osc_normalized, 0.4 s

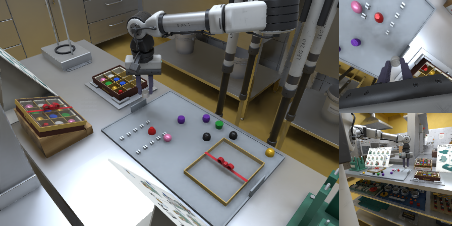R 697 -153 90, 0 0 -100, 68 -74 0, 26. Camera 1209 397 604, -59 -50 -63, -66 75 1

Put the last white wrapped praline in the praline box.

[-0.146, -0.575, -0.016, 0.008, 0.001, -0.019, 0.58]
